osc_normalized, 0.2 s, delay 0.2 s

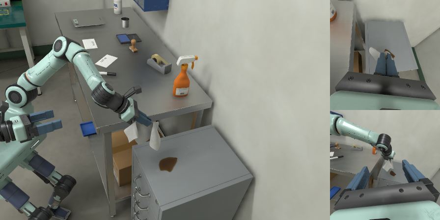R 286 -34 1063, 58 81 -7, 78 -54 32, 94. L 528 206 947, 65 37 -67, 50 -87 0, 6. Camera 818 -549 1714, -21 73 -65, 93 35 9

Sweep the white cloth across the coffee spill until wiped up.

[0.000, 0.000, 0.000, 0.000, 0.000, 0.000, -1.00, 0.117, -0.081, -0.252, 0.000, 0.000, 0.000, 0.89]
